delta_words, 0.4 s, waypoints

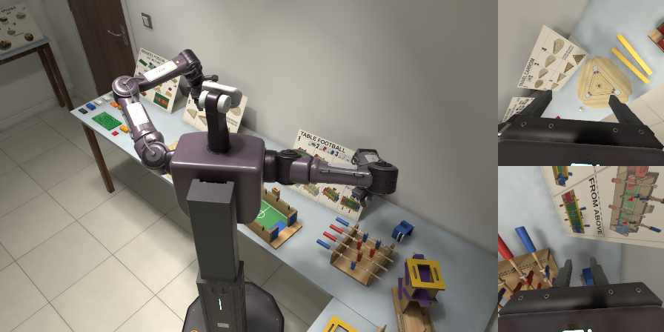R 485 1296 1166, 28 96 7, 71 -25 66, 34. L -242 1015 1578, 7 91 42, -7 42 -90, 110. Base. Camera 1446, -1 68 74, 100 2 0

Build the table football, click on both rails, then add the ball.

R right 143 down 14 near 49 tipnear 21 cw 6 L away 1 B500500500
